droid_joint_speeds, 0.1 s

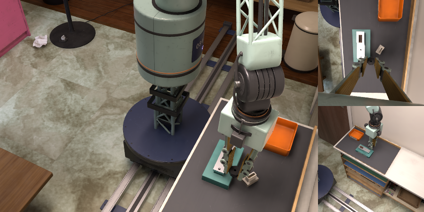R joints 52 43 113 0 25 -134, 470 -556 101, -1 1 -100, 99 -13 -1, 30. Torso joints 160. Base. Camera 546 -1182 976, -31 62 -72, 90 44 -1

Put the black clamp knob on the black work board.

[-0.03, 0.15, -0.22, -0.04, 0.05, 0.73, 1.00, 0.000, 0.000, 0.000, 0.00]
